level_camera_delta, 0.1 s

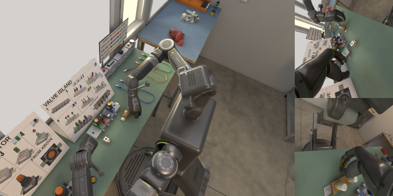R 99 1023 632, 0 100 0, 37 0 -93, 13, tips 15 33 124, 24 60 125, 6 62 125, -10 41 57, -21 40 52. L -150 956 352, -39 90 17, -43 -2 -90, 29, tips 15 -25 125, 24 -69 125, 6 -69 125, -10 -40 66, -21 -39 59. Base. Camera 1065, 14 79 59, 99 -17 0

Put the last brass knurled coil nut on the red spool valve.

R489464496500491503488t501512496i499494498m500494498r499501499l500501499 L500500500500500500501t500500500i500500500m500501500r500500500l500500499 B500500500
